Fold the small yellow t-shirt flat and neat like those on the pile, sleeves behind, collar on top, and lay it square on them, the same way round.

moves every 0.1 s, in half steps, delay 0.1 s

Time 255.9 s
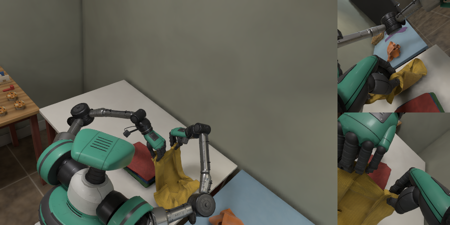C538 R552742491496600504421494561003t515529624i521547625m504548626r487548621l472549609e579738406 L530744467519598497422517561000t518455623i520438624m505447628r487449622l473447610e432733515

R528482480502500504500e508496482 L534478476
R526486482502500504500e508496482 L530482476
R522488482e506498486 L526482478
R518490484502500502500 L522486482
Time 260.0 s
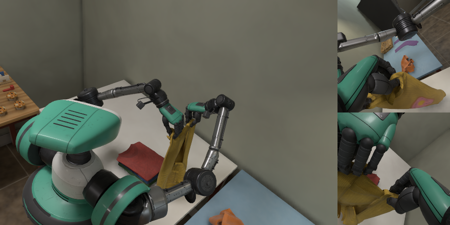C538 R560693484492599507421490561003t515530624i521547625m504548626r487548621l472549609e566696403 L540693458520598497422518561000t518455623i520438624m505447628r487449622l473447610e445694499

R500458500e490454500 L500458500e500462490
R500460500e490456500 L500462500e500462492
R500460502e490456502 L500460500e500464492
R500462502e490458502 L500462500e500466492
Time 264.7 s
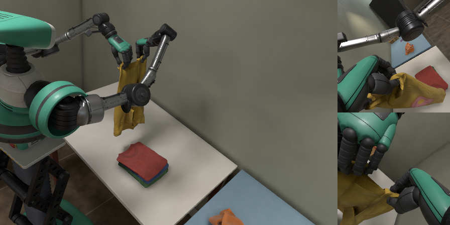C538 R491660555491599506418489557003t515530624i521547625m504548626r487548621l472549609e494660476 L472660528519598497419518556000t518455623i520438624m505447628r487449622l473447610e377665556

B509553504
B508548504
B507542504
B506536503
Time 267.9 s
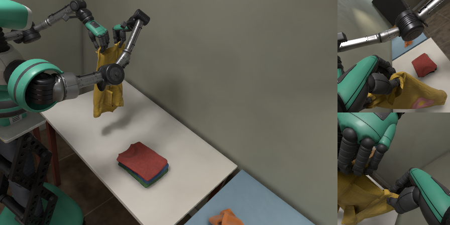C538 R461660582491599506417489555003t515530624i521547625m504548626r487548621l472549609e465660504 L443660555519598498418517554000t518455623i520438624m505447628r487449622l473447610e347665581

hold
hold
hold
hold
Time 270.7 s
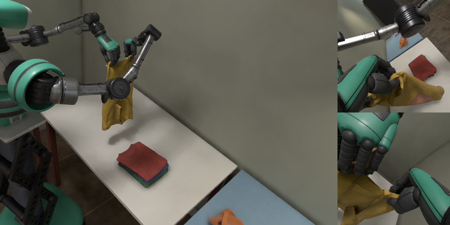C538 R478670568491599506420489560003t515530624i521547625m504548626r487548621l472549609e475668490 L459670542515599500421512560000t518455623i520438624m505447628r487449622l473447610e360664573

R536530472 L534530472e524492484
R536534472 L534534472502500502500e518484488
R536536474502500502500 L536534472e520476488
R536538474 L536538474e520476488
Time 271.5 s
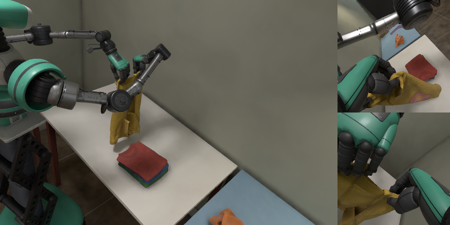C538 R492686557490599508422487561003t515530624i521547625m504548626r487548621l472549609e478675478 L472686531511599503421507561000t518455623i520438624m505447628r487449622l473447610e369658567

R484542510 L486540510e488498512
R476542516 L478542514502500502500e482512516
R474542520 L472544518e476522520
R472544520 L470546520502500504500e474528518
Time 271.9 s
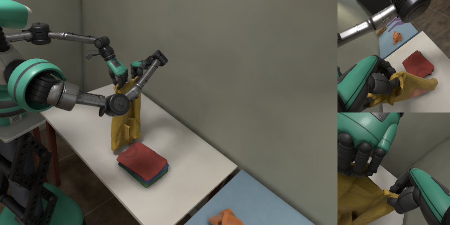C538 R489696559489599508422486561003t515530624i521547625m504548626r487548621l472549609e477680477 L469696534509599504421505561000t518455623i520438624m505447628r487449622l473447610e367658569

R470542520502500500500 L470542522e474522518
R470544522 L470544520
R468544522 L470544522500500502500
R466542522 L468542522
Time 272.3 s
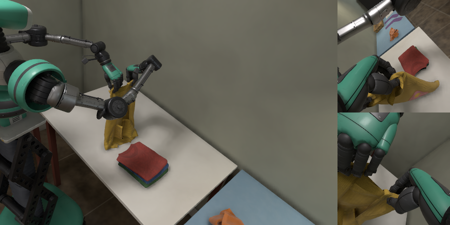C538 R483705564489599509422486561003t515530624i521547625m504548626r487548621l472549609e474685478 L463705539508600505421503561000t518455623i520438624m505447628r487449622l473447610e361663573

R466542524 L466542524502500502500
R466540526 L464542524
R464540524 L464538524502500502500
R464538524 L466538524
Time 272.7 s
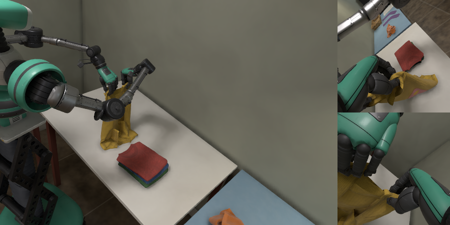C538 R476715570489599508422486561003t515530624i521547625m504548626r487548621l472549609e471690479 L456714544507600506421502561000t518455623i520438624m505447628r487449622l473447610e354668577

R468534524 L468536524500500502500
R470532522 L468534522
R470530520 L470530520e472506510
R474526518 L474526518502500502500
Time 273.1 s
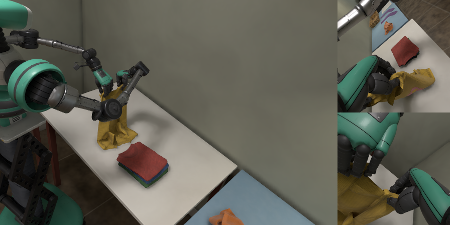C538 R469722575489599508422486561003t515530624i521547625m504548626r487548621l472549609e468693482 L449722549506600507421501561000t518455623i520438624m505447628r487449622l473447610e347672580

R486514510 L484514510
R494504502
L500500500
hold
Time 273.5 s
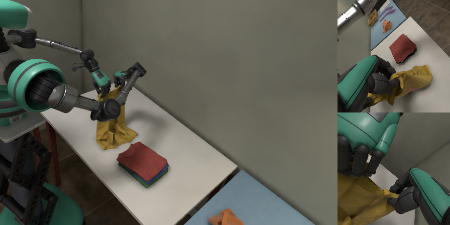C538 R466725577489599509422486561003t515530624i521547625m504548626r487548621l472549609e466694483 L446725552505600507421500561000t518455623i520438624m505447628r487449622l473447610e344673581

hold
hold
hold
R500500500
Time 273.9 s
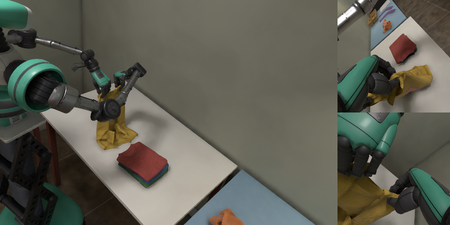C538 R466725577489599509422486561003t515530624i521547625m504548626r487548621l472549609e466694483 L446725552505600507421500561000t518455623i520438624m505447628r487449622l473447610e344673581

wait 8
R500498500
L500498500
hold
Re498510502 Le500508502
Re500514504 Le500512502
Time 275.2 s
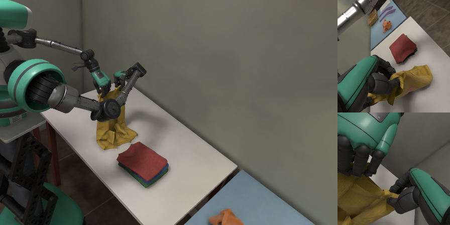C538 R466725577489599509422486561003t515530624i521547625m504548626r487548621l472549609e466694483 L446725552505600507421500561000t518455623i520438624m505447628r487449622l473447610e344673581

Re502516502 Le500512502
Re504512502 L500494500e500508504
R500496500e504514502 Le500510504
R500496500e506516504 Le500514504
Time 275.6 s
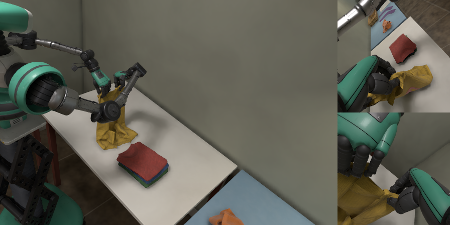C538 R466725577489599509422486561003t515530624i521547625m504548626r487548621l472549609e467697484 L446725552505600507421500561000t518455623i520438624m505447628r487449622l473447610e344675581

Re506518504 Le500516504
Re506522504 Le500516504
Re506522506 Le502516506
Re508524506 L500496500e502518506
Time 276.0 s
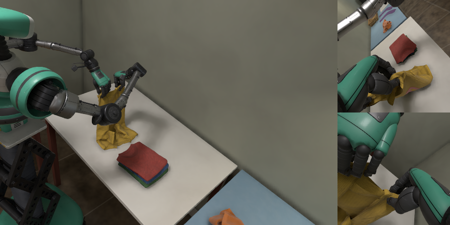C538 R466725577489599509422486561003t515530624i521547625m504548626r487548621l472549609e468701485 L446725552505600507421500561000t518455623i520438624m505447628r487449622l473447610e344678582

Re508526508 Le502520506
Re508528508 Le502522506
R500496500e508528510 Le504524506
R500496500e508528510 L500496498e504524506
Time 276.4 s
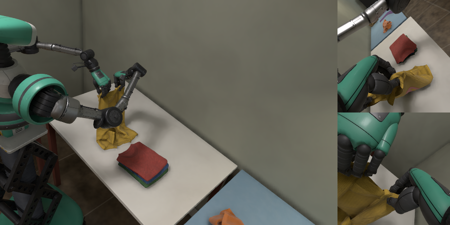C538 R466725577489599509422486561003t515530624i521547625m504548626r487548621l472549609e469707486 L446725552505600507421500561000t518455623i520438624m505447628r487449622l473447610e344683583

Re510528510 Le504524508
Re510528512 Le504524508
R500498500e510528512 Le504526508
Re508528512 Le506524508
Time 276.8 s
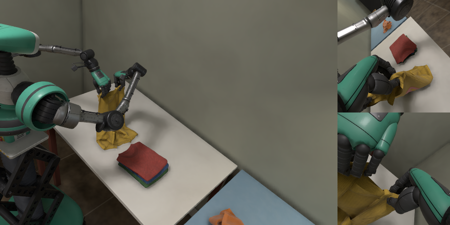C538 R466725577489599509422486561003t515530624i521547625m504548626r487548621l472549609e471713488 L446725551505600507421500561000t518455623i520438624m505447628r487449622l473447610e345688585

Re508528514 Le506524508
Re508528514 Le506524508
Re510526514 Le506526508
Re510526514 Le508526508
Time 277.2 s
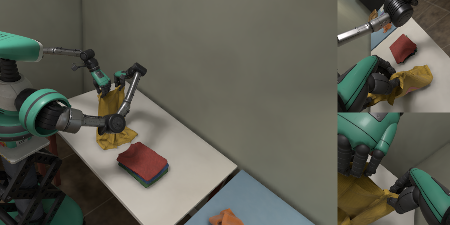C538 R466725577489599509422486561003t515530624i521547625m504548626r487548621l472549609e473720491 L446725552505600508421500561000t518455623i520438624m505447628r487449622l473447610e347693586

Re510528516 Le508526508
Re508528518 Le508526508
Re508526518 Le508524508
Re510524516 Le508524508
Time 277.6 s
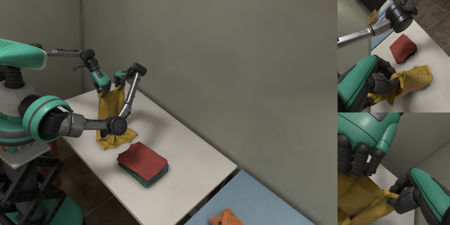C538 R466724577489599509422486561003t515530624i521547625m504548626r487548621l472549609e475726494 L446725552505600508421500561000t518455623i520438624m505447628r487449622l473447610e349699588

Re510526518 Le510526508
Re510526520 Le510526508
Re508526520 Le512526508
Re508524520 Le512526508
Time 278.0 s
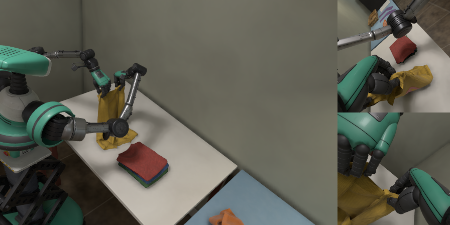C538 R466724577489599509422486561003t515530624i521547625m504548626r487548621l472549609e478731497 L446724551505600508421500561000t518455623i520438624m505447628r487449622l473447610e351704590

R500500500e508524520 Le512524508
Re508524520 L498500500498500500500e512524508
Re508524520 Le512524508
Re508522522 Le514524508
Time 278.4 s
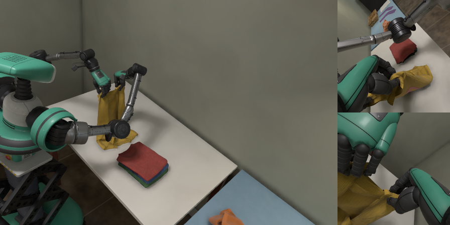C538 R466724577489599509422486561003t515530624i521547625m504548626r487548621l472549609e479736501 L446725552505600507421500561000t518455623i520438624m505447628r487449622l473447610e354710591

Re508522522 L500500498e516524506
R500500500e508520520 Le514522506
Re506516518 L500500500e512518504
Re504514514 L500500500e510516504
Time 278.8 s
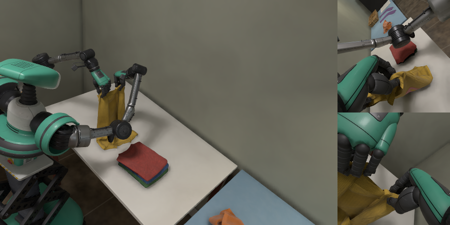C538 R466724577489599509422486560003t515530624i521547625m504548626r487548621l472549609e481741506 L446725551505600507421500561000t518455623i520438624m505447628r487449622l473447610e357714593

R500500500e504512512 Le508514504
Re504512510 Le508514504
R500504500 L500502500
Re502508508 Le504508502
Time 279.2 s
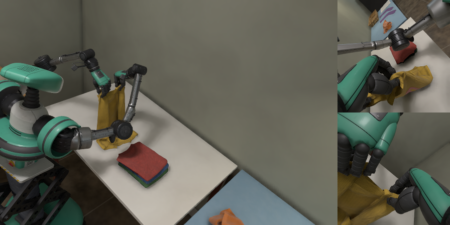C538 R466724577489599509422486561003t515530624i521547625m504548626r487548621l472549609e482744509 L446724551505600507421500561000t518455623i520438624m505447628r487449622l473447610e359717593

hold
hold
hold
hold
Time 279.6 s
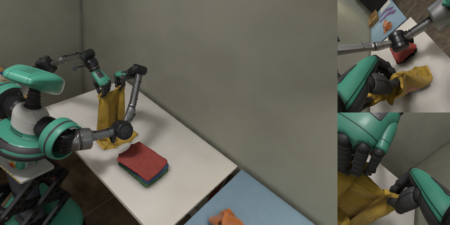C538 R466724577489599509422486560003t515530624i521547625m504548626r487548621l472549609e483745510 L446724552505600507421500561000t518455623i520438624m505447628r487449622l473447610e359718593

hold
hold
hold
hold
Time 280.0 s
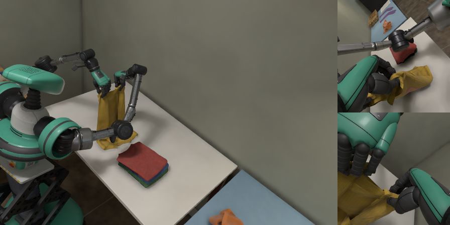C538 R466725577489599509422486560003t515530624i521547625m504548626r487548621l472549609e483745510 L446725552505600507421500561000t518455623i520438624m505447628r487449622l473447610e359718593

hold
R492510506e504504496 L492512506
R484520512498500498500e508504490 L482522512
R478528518e510504488 L476530518
R476528518e508502488 L474530518
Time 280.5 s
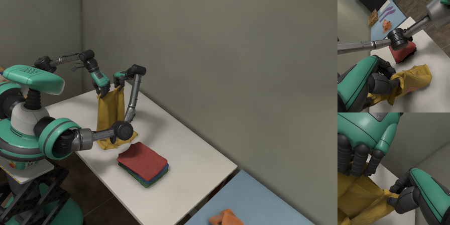C538 R465727578489599508422487561003t515530624i521547625m504548626r487548621l472549609e483745509 L445727553505600507421500561000t518455623i520438624m505447628r487449622l473447610e358720595

R474534518498500498500e502510494 L472534518
R472536520 L470536520
R470538522 L468542524
R468538524500500498500 L466542526500502500500
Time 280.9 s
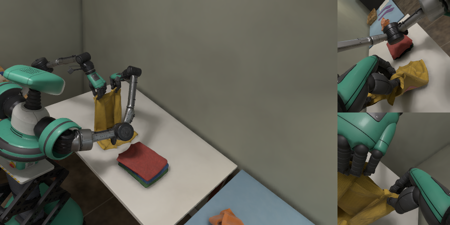C538 R459734582491599507421489561003t515530624i521547625m504548626r487548621l472549609e484747508 L439734557505600507421500561000t518455623i520438624m505447628r487449622l473447610e351726599

R466542526498500496500 L464542526
R462542526 L462544526
R462546528498500498500 L462546528
R460546528498500498500 L462548528500500502500
